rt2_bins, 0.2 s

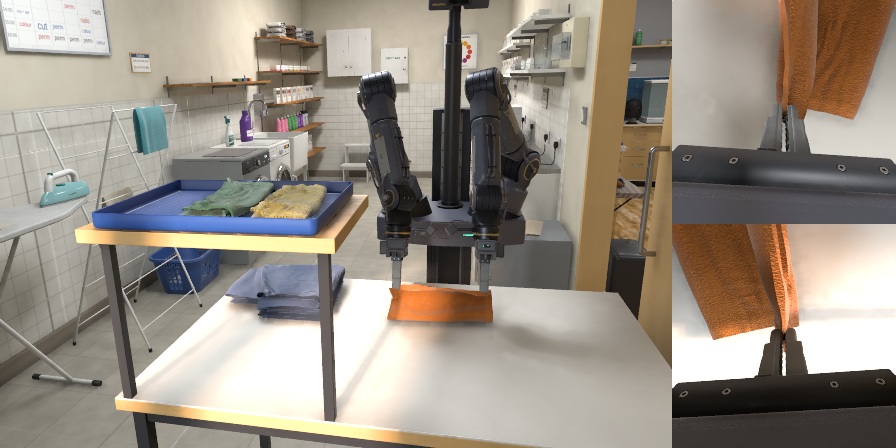R 500 -127 889, 26 0 -96, 96 1 26, 4. L 494 93 891, 26 0 -97, -97 0 -26, 4. Base. Camera 1803 14 1415, -94 -22 -27, -21 98 -3

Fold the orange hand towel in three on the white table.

0 145 128 131 129 138 128 245 145 128 131 128 138 128 244 128 128 128
